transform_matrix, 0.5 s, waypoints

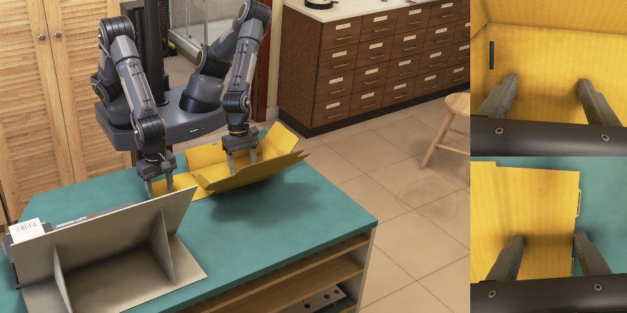R 518 -206 894, 0 6 -100, 11 -99 -6, 56. L 530 79 897, 27 0 -96, 1 -100 0, 69. Base. Camera 1795 -642 1884, -74 40 -54, 47 88 2
right matrix: 0.994 0.106 0.003 0.518 0.106 -0.992 0.063 -0.206 0.010 -0.063 -0.998 0.894; gripper: 0.056
left matrix: 0.963 0.005 0.268 0.530 0.005 -1.000 0.003 0.079 0.268 -0.001 -0.963 0.897; gripper: 0.069
base: 0.000 0.000 0.000

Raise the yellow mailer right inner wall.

right matrix: 0.970 0.020 0.241 0.518 0.003 -0.997 0.073 -0.197 0.242 -0.070 -0.968 0.905; gripper: 0.055
left matrix: 0.965 0.005 0.263 0.530 0.004 -1.000 0.006 0.079 0.263 -0.004 -0.965 0.887; gripper: 0.070
